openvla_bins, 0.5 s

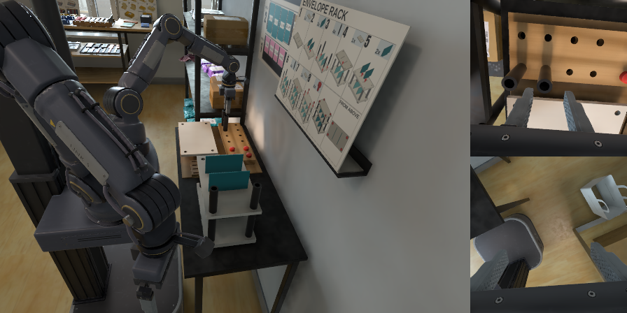R -146 248 540, -8 80 59, -14 58 -81, 110. L -40 -242 1353, -9 81 59, 20 59 -78, 40. Base. Camera 772, 9 -80 -59

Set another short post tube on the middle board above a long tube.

128 128 128 128 128 128 255 127 132 137 128 128 128 93 128 128 128
